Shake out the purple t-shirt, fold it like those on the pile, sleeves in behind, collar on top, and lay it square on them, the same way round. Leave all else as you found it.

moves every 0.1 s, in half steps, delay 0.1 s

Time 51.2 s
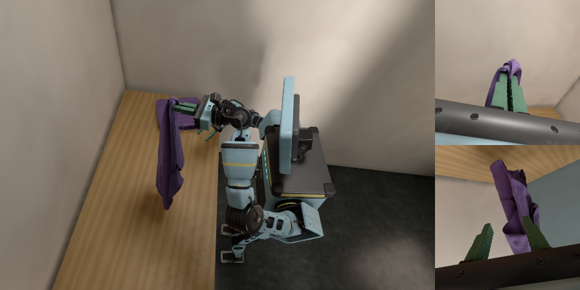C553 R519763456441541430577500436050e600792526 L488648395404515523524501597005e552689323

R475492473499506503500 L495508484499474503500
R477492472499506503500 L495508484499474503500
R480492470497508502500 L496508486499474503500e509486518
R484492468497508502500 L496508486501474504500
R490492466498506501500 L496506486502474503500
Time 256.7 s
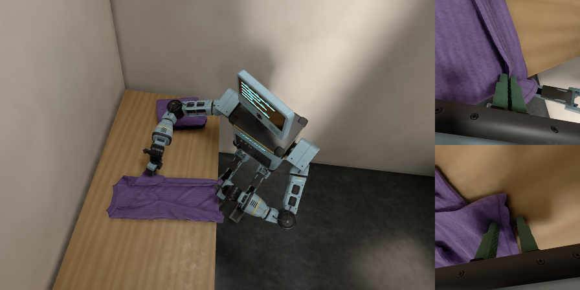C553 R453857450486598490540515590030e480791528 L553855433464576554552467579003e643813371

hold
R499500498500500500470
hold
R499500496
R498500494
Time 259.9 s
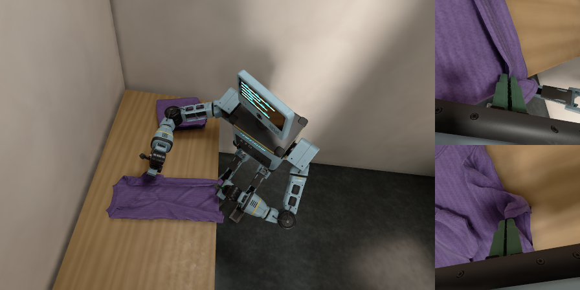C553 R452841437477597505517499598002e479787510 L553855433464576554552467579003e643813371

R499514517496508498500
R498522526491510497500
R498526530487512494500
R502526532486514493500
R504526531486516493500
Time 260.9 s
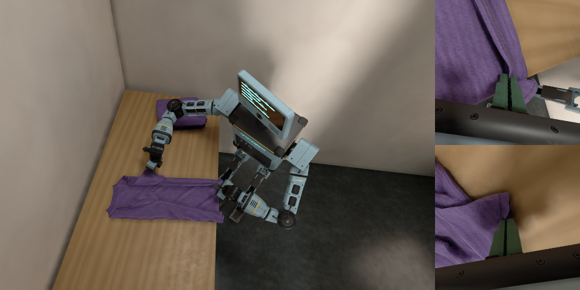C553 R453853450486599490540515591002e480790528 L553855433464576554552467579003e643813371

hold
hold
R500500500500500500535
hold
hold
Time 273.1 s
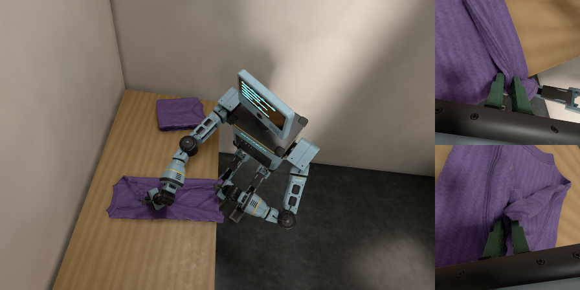C553 R451852403446580528454445570015e505788457 L553855433464576554552467579014e643813371

R516466485497500499500 L518490483
R520454487490506499500 L522484479
R516454499484514501500 L520480480
R512458511478520500500e453478541 L517478482
R510462519476522499500 L512478485
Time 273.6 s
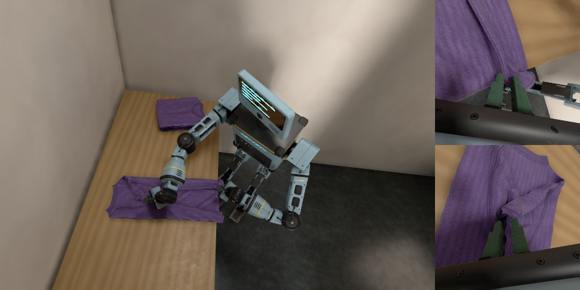C553 R455843400447581525458450576015e500784460 L557851429464576554552468579014e648811368

R506464524475522502500 L510478489
R504468528474520500500 L506480491
R504472531476522497500 L504482492494500499500
R503474534480524494500 L504480495490500499500
R503474537478522493500 L501480494487500499500
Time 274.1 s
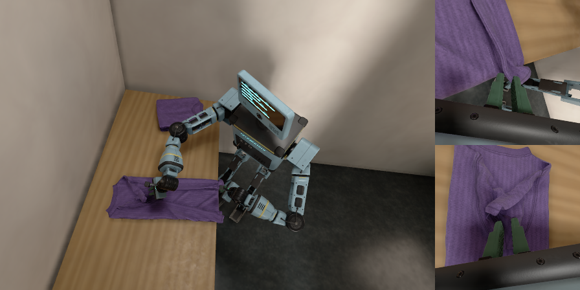C553 R457834407452586515475470592015e488781475 L560846425465577553552469580014e651807366

R501476542477522494500 L503480493487500499500
R502476547477524494500 L501480494487502499500
R504476550478524493500 L501480494487502499500
R503478555478522493500 L502480496487502499500
R503480560478522493500 L502480496487500499500
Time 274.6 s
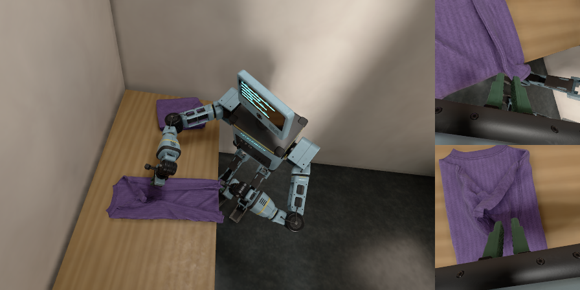C553 R458826419459591505496492600015e480781492 L560840424466583544552478583014e647803364

R503482563478522493500 L501480497489500498500
R502484565478522493500 L499480496489500498500
R503488555482518495500 L501484497490502499500
R502492539488512496500 L502488499493502500500
R500496519495506496500
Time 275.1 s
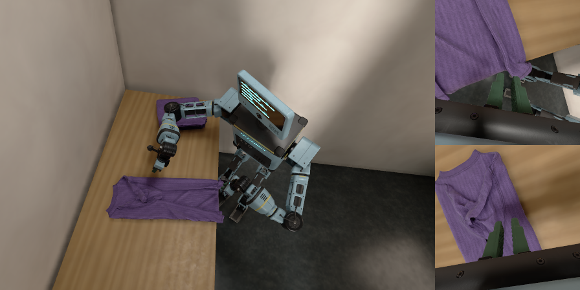C553 R459822436464593494516512598015e477782515 L561835423467588534552487584014e643799362

R501500504499502498500 L499498498
hold
hold
hold
B502502495
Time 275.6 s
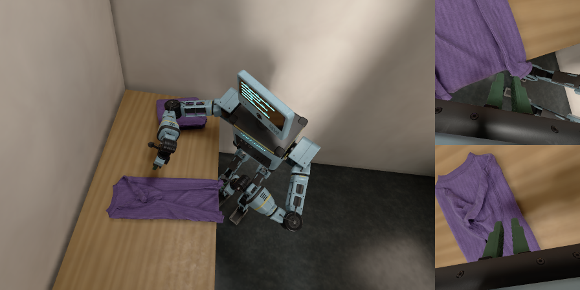C553 R459821438466594493519515597015e477781518 L561834423467588533553488584014e643798362

B506506487
B512511478
B517515470
B521519462
B525522454
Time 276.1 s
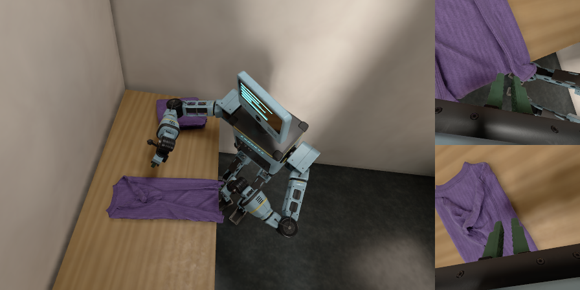C553 R456821443465594495526515595015e479781520 L556834419470588536559488580014e635798354

B529525447
B532528442
B535530437
B538532432
B539533431
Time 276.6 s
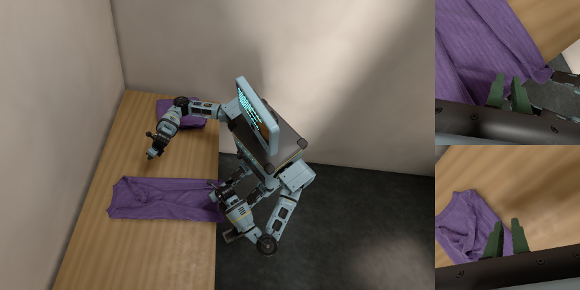C553 R449821456465594503547515587015e489781526 L542834411478588542575488565014e606798331

B540533429
B541534427
B541534427
B540533429
B538531432
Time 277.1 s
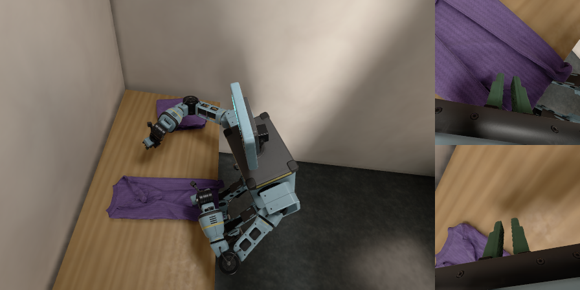C553 R445821474467594513569515571015e502781531 L522834405491588546590488542014e561798311

B536530436
B532528441
B529526446
B525522453
B522519460
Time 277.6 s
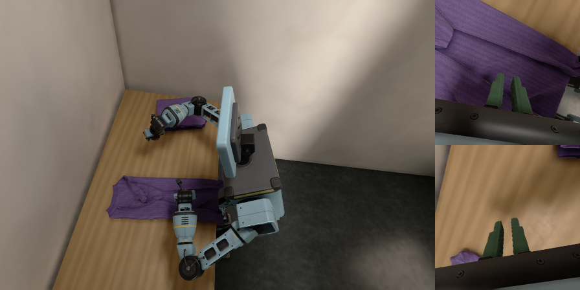C553 R445821490471594520583515553015e515781532 L504834405502588547597488520014e520798304

B517515469
B512511477
B507507486
hold
hold
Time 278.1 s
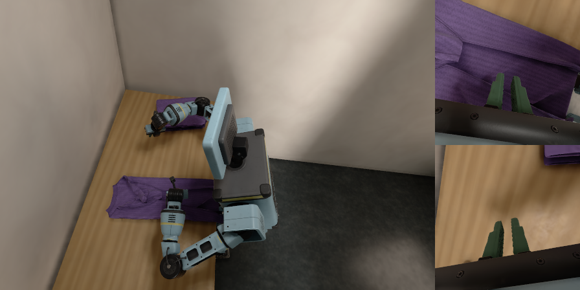C553 R447821496473594523588514545015e520781531 L497834407506588547599488511014e500798305

hold
hold
hold
hold
R500498500 L500498500
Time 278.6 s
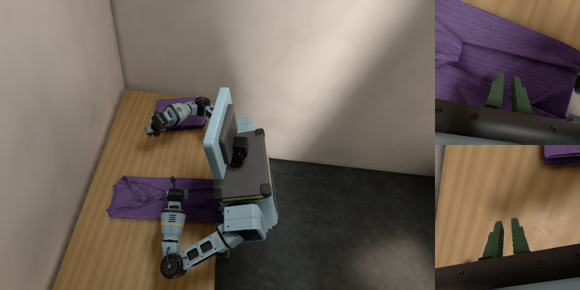C553 R447821496473594523588514545015e520781531 L498834407506588547599488511014e500798305

R500496500e497508502 Le494508502
Re495516503 L500498500e488516503
Re492522503 L500498500e486520504
Re492522503 Le484520505
Re492526503 Le483524507
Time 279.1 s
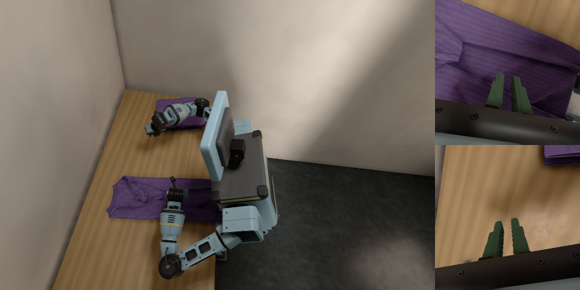C553 R447821496473594523588514545015e519784532 L497833407506588547599488511014e498801305

Re489528502 Le481524508
R501498502e489528502 Le481524508
Re490526499 Le483524507
R500500500e490524499 L500500500e486520507
Re490522499 Le487518506
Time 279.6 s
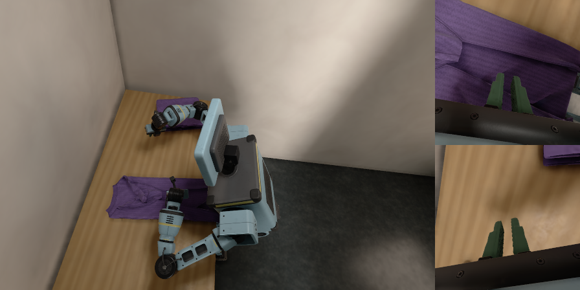C553 R447821497473594523588515545015e517792532 L498833407506588547599488511014e494808307

Re492518498 L500502500e489516505
R500502500e494514499 Le492512505
Re497510499
hold
hold
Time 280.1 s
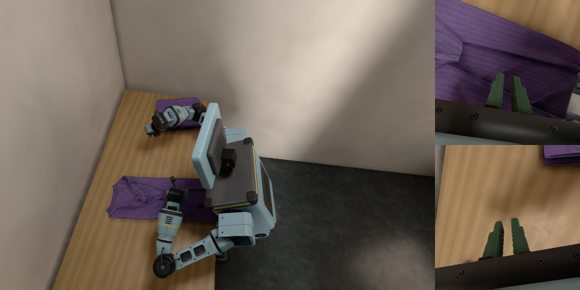C553 R447821496473594522588515545015e515796532 L498834407506588547599488511014e491812308

hold
hold
R489504483496502498540e487496492 L477502491495500503530
R479506464493506497540e469482478 L454502480489502505500
R467508443491510494538e456472466 L427502469483502507500
R458512429488512493500e450468456 L410502461478502510500
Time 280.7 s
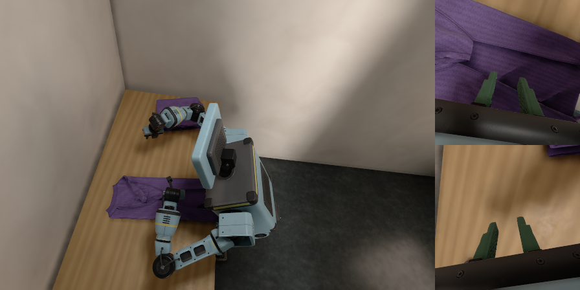C553 R444822491475595520590514542040e512795530 L491834404504591541599491510042e490810308

R456514426487512494500e447480449 L403502458474502512500
R460516428486512493500 L405502462474502512500
R460518428486512493500 L405500464474502512500
R461518430486512493500 L405500464474502512500
R462520432486512493500 L406502466474502512500
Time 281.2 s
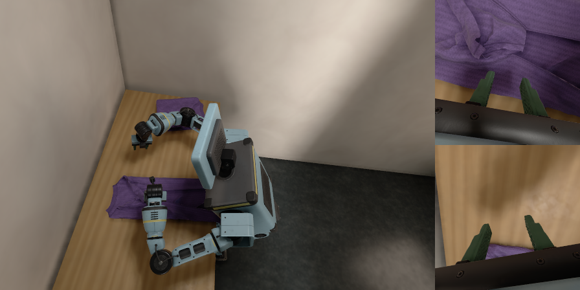C553 R432826471484598510595512529057e498792515 L464834393495598519600504509044e487801310

R463520436487512494500 L408500469477502513500e486466526
R464520438488516496500 L410502473481498508500
R466520441489520495500 L413504476486494504500
R468524444494526494500 L415510479492490498500
R468528447498530494500 L417514480498484494500
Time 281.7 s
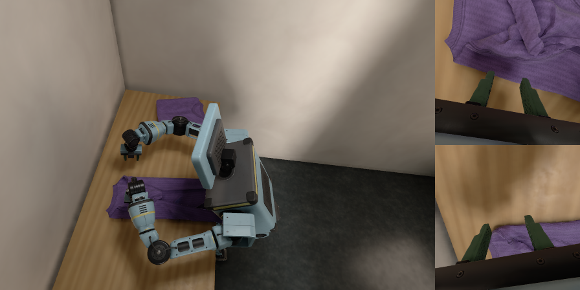C553 R422832454491600501599508512057e488794498 L439835385489599500599511510044e483794317

R469530449498530494500 L420522483502482492500
R470528450498530494500 L421528485502484492500
R474528457499528496500 L429528490501484494500
R478526462498526497500 L435528492501486494500
R481524467498524497500 L443526494501488494500
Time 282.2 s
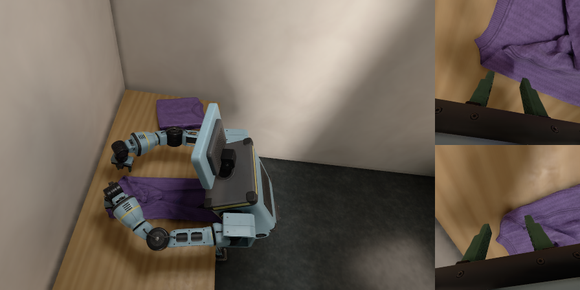C553 R414840440498600501599502483057e483794477 L418841380497600500597503525044e481794331

R484518475499518498500 L455522496501490497500
R489514483499512498500 L468516499502492499500
R495506492 L484508501500496500500
R499502498500502500500
R500500500
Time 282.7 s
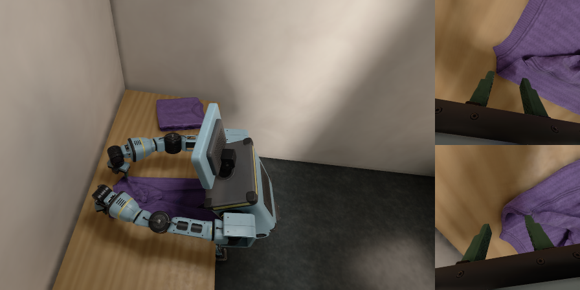C553 R411844435500600500596500471057e482793463 L409845379500600500595500531044e480791349

hold
hold
R502500499 L503502501
R507500500 L507500500 B502500500
R512500500 L513500498 B506501499
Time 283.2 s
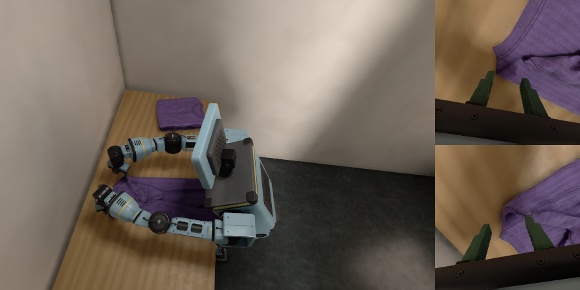C553 R411844435500600500596500471057e482793463 L410845379500600500595500531044e480792348

R516502499 L518502498 B509501499
R519502500 L521504498500498500500 B512502499
R523502502 L524500501e501504458 B513502498
R523500499500498500500 L524498501 B512502498
R522500500e504504528 L522500500 B510501499
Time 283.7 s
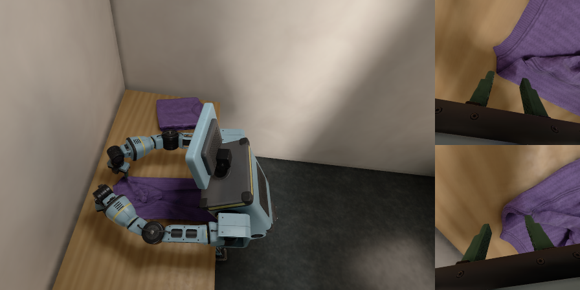C553 R411844435500600500596500470057e478796471 L409845379499600500595501531044e475794337

R517500501 L519502500 B508501499
R510498501 L512500500 B506501499
R506500501
hold
hold
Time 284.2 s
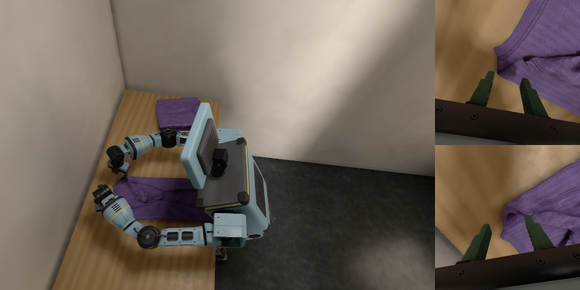C553 R411844435500600500596500471057e475797476 L409845379500600500595500531044e471795332

hold
R499500498 L500500500
hold
hold
hold
R501506502499496498481 L497508499501500497493
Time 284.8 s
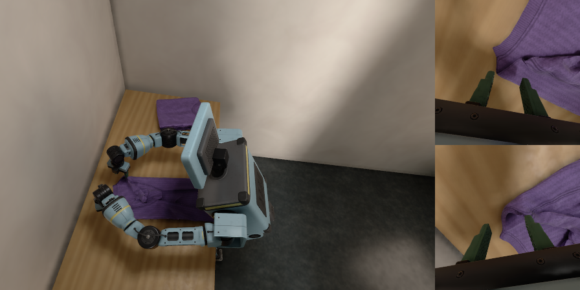C553 R411844435500600500596500471057e475797476 L409845379500600500595500531044e471795332

R499514503498492494500 L494516499501500494500
R499522506498490489500 L492524498503500493500
R500524507497486488500 L489528498503500491500
R502522506498488489500 L490524499503500491500
R501514504498492494500 L493516500503500493500
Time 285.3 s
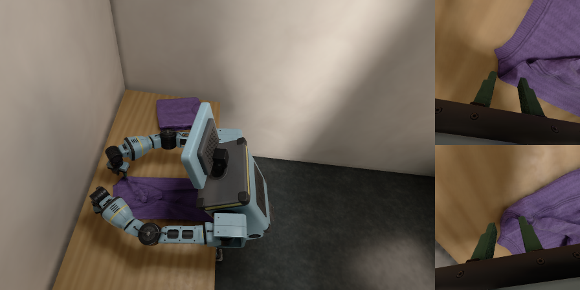C553 R411848436507600499597493479038e475798473 L408850379505600502595494531037e471796338

R499508503499494496500 L496508498
hold
hold
hold
R500504500 L500504500
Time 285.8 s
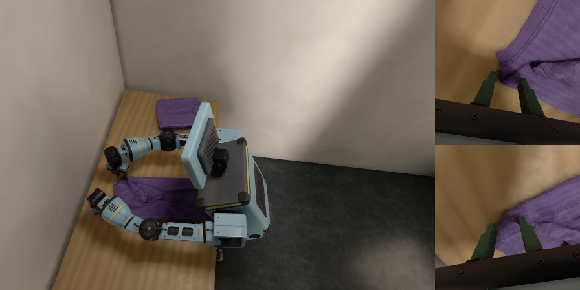C553 R411850437511599498598489484038e475798470 L407852379508600503595491531037e471797342

R500510500 L500508500
R500518500 L500514500
R500524500 L500516500
R500526500 L500518500
R500524500 L500516500
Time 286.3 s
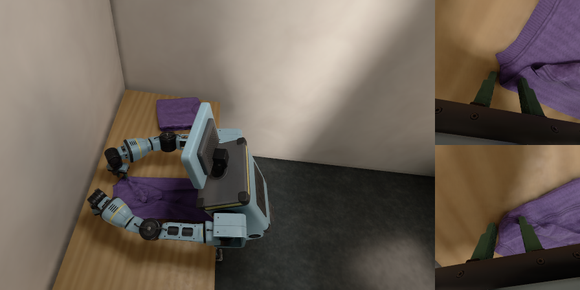C553 R411853437511599498598489483038e475800470 L407855379508600503595491531037e471798342

R500520500 L500514500
R500514500 L500510500
hold
hold
hold
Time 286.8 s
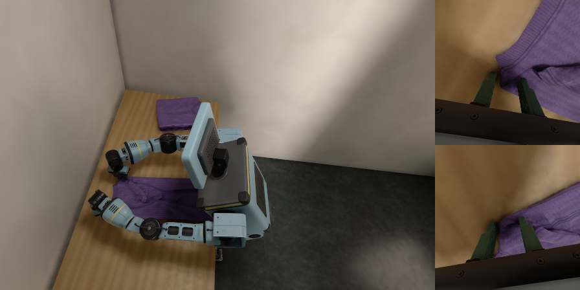C553 R411858437511599498598489483038e475802469 L407857379508600503595491531037e471799343

hold
R500502500500500500463 L500506500500500500463
L501506502
hold
hold
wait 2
